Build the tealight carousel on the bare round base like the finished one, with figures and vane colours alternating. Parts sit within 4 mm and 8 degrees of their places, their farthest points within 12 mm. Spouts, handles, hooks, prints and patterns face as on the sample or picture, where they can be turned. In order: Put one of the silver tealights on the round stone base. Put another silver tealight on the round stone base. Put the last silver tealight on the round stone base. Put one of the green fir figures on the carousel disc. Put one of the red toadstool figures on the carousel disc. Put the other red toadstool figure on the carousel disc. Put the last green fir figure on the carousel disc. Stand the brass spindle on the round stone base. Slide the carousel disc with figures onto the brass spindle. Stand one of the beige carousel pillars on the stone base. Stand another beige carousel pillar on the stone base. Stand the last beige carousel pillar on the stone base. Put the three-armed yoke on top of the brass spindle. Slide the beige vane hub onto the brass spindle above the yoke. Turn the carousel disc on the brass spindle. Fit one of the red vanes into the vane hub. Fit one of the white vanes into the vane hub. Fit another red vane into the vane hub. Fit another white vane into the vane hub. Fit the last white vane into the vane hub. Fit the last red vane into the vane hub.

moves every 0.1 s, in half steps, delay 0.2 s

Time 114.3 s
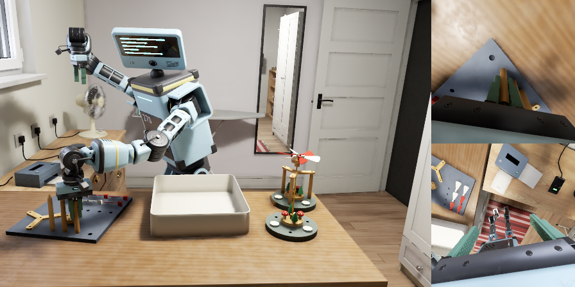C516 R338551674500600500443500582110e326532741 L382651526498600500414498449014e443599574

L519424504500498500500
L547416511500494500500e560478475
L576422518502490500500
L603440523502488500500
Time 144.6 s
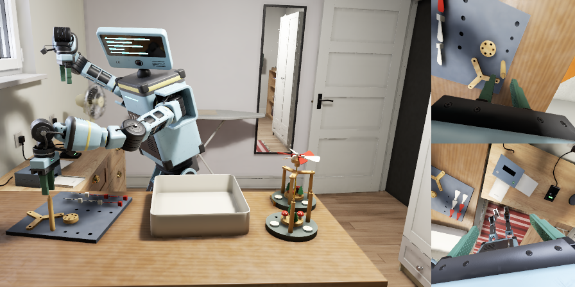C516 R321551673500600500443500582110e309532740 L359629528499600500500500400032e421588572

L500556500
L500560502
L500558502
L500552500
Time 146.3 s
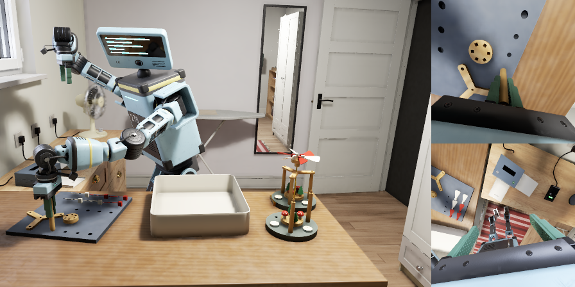C516 R321551673500600500443500582110e309532740 L359651528499600500500500400014e421598575

L561472489e571498472
L595486481e598506473
L616494477
L626498476
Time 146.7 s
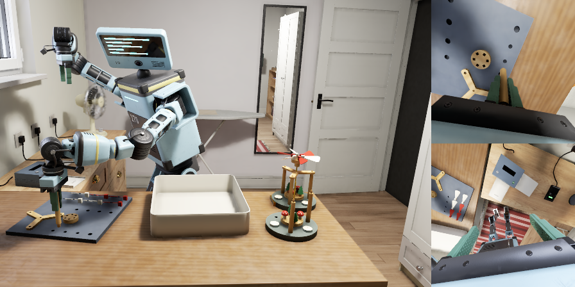C516 R321551673500600500443500582110e309533740 L368644527499600500500500400014e429596571

L626500478
L624498476500498500500
L624498476
L626498476
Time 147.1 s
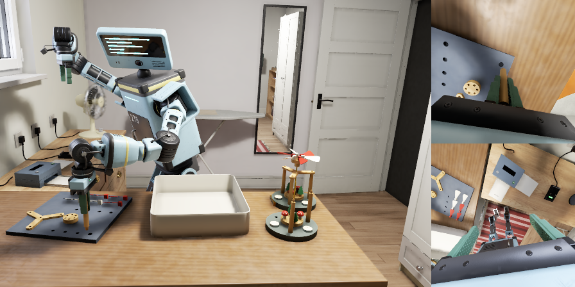C516 R321551673500600500443500582110e309532740 L395643521498600500500500400014e454597567

L626498476
L624498478
L624500478
L626500476
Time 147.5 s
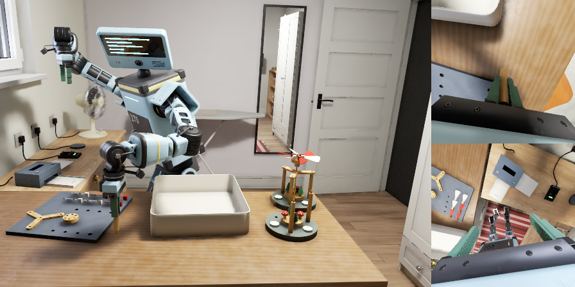C516 R321551673500600500443500582110e309532740 L422643516498600500501500400014e477591569

L626498476
L626498476
L626498476
L626498478
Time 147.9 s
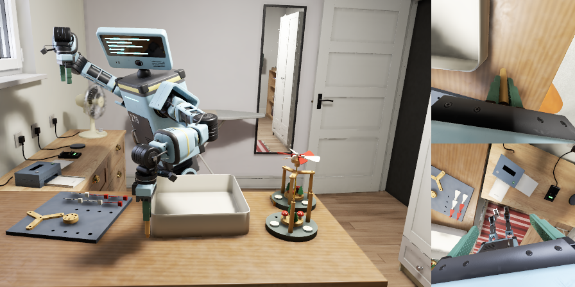C516 R321551673500600500443500582110e309532740 L450643511498600499501499400014e492579574

L624498478
L626498478502500498500
L627498480
L627498488
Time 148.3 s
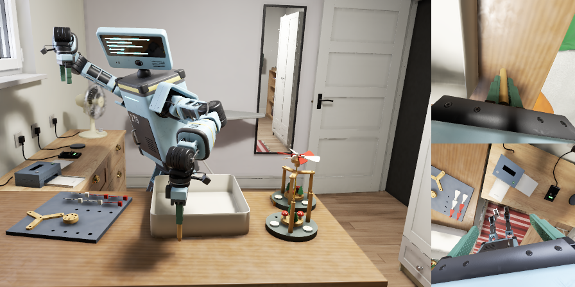C516 R321551673500600500443500582110e309532740 L477643506498600499501499400014e499568577

L627498498
L624498514
L622498531
L616496549
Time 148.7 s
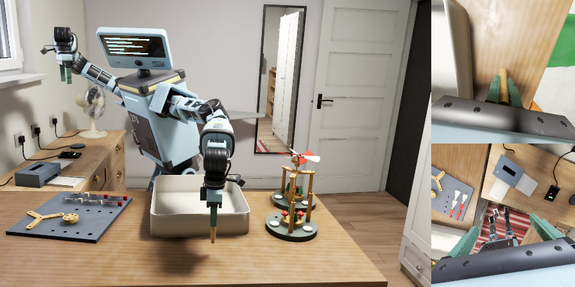C516 R321551673500600500443500582110e309532740 L505643504498600499501500400014e500567578

L608498564e538466534
L597498580e548460547
L587498591e553456559
L580498602e556456572
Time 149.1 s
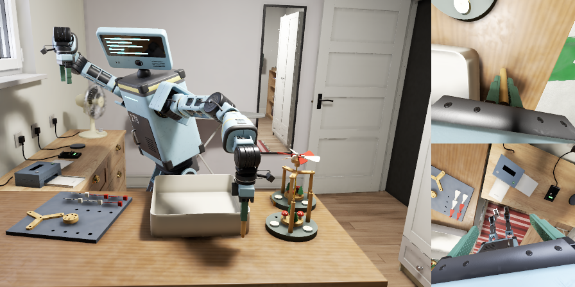C516 R321551673500600500443500582110e309532740 L529642515499600499501499400014e505561583

L572500607
L569500609
L567498609
L564498604e541482582
